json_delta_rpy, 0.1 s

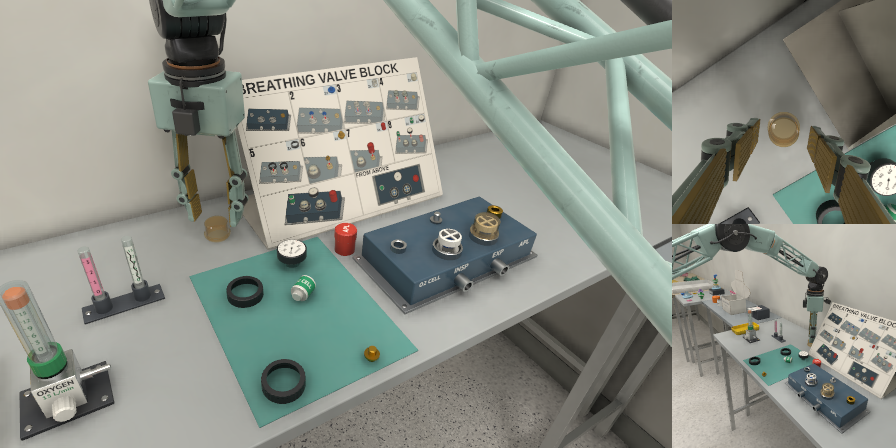R 1062 -21 56, 0 0 -100, -64 -77 0, 66. Base. Camera 367 147 512, 70 -43 -57, -50 -86 4

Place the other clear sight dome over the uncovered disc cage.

{"arm": {"position": {"x": 0.2, "y": -0.3, "z": -4.8}}}
